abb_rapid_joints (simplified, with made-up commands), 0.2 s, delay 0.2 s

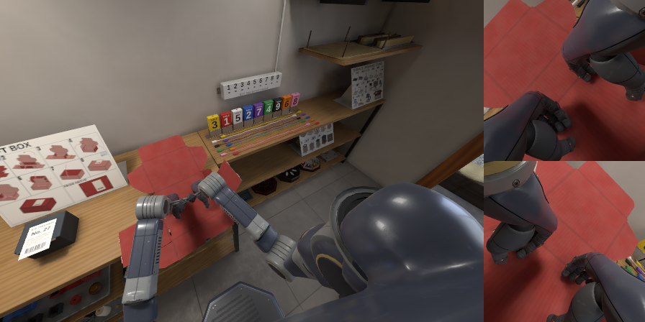R joints -7 18 -16 92 -2 -74 11, 511 -56 847, -2 0 -100, 98 21 -2, 64, tips 15 7 124, 21 86 125, 4 87 125, -13 87 122, -28 89 109. L joints -18 19 -4 90 -5 -79 13, 500 50 839, -11 1 -99, -98 16 11, 15, tips 15 -32 124, 21 -61 125, 4 -62 125, -12 -63 121, -27 -64 109. Torso joints 612. Base. Head -28 46. Camera 103 -38 1474, 61 -32 -72, -47 -88 0
T_ROB_R: MoveAbsJ [-6.8,17.7,-16.0,91.9,-1.9,-73.8,11.5], v10, fine, tool0;
T_ROB_R: g_MoveTo 64.3;
T_ROB_R: Set_thumb [15.1,7.5,124.5];
T_ROB_R: Set_index [20.9,86.3,125.3];
T_ROB_R: Set_middle [4.2,87.2,125.1];
T_ROB_R: Set_ring [-12.5,87.5,121.6];
T_ROB_R: Set_little [-27.5,89.3,108.8];
T_ROB_L: MoveAbsJ [-17.8,19.2,-4.3,89.6,-4.9,-78.9,12.9], v10, fine, tool0;
T_ROB_L: g_MoveTo 14.8;
T_ROB_L: Set_thumb [15.0,-31.8,124.4];
T_ROB_L: Set_index [20.8,-61.3,125.0];
T_ROB_L: Set_middle [4.0,-61.8,125.1];
T_ROB_L: Set_ring [-12.3,-62.6,121.4];
T_ROB_L: Set_little [-27.2,-64.4,109.3];
Set_torso [611.9];
Set_base [0.0,0.0,0.0];
Set_head [-27.8,46.0];

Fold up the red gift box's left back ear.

T_ROB_R: MoveAbsJ [-6.6,16.2,-16.0,89.0,-2.2,-69.3,11.5], v60, fine, tool0;
T_ROB_R: g_MoveTo 64.7;
T_ROB_R: Set_thumb [15.2,7.1,124.4];
T_ROB_R: Set_index [20.9,86.5,125.3];
T_ROB_R: Set_middle [4.2,87.0,125.0];
T_ROB_R: Set_ring [-12.6,87.3,121.6];
T_ROB_R: Set_little [-27.5,89.7,108.9];
T_ROB_L: MoveAbsJ [-17.6,20.3,-4.1,90.5,-4.9,-82.3,12.5], v50, fine, tool0;
T_ROB_L: g_MoveTo 16.7;
T_ROB_L: Set_thumb [15.0,-31.4,124.4];
T_ROB_L: Set_index [20.8,-64.3,127.0];
T_ROB_L: Set_middle [3.4,-62.6,125.1];
T_ROB_L: Set_ring [-12.3,-62.3,121.4];
T_ROB_L: Set_little [-27.1,-64.2,109.2];
Set_base [-0.1,0.2,0.0];
